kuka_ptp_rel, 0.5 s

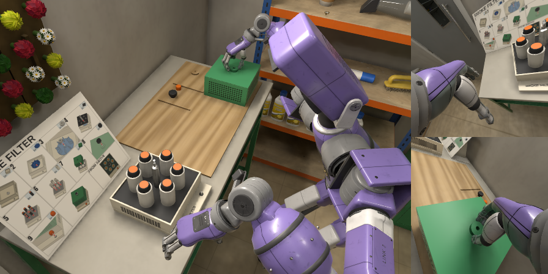R joints 147 128 -88 103 97 -84 -28, 247 -581 128, 0 -1 -100, 100 7 -1, 35, tips 15 22 125, 23 73 125, 7 70 125, -10 40 66. L joints 123 68 -68 120 73 -87 50, 504 253 202, 0 0 -100, -100 0 0, 96, tips 15 12 123, 21 -106 124, 4 -106 125, -13 -107 122. Torso joints 365. Base. Camera 536 566 882, -11 -69 -72, -99 11 4

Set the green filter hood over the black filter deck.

R: PTP_REL {A1 -0.01, A2 0.00, A3 -0.06, A4 -0.05, A5 0.00, A6 0.05, A7 -0.05}
R: GRIP(14.9)
R: SET_thumb({thumb_x 1.5, thumb_y 19.8, thumb_z -5.6})
R: SET_index({index_x -0.4, index_y -11.2, index_z -1.6})
R: SET_middle({middle_x -0.8, middle_y -13.0, middle_z -2.9})
R: SET_ring({ring_x -0.1, ring_y 0.2, ring_z -3.9})
L: PTP_REL {A1 0.00, A2 -0.05, A3 -0.01, A4 -0.04, A5 -0.02, A6 -0.01, A7 0.00}
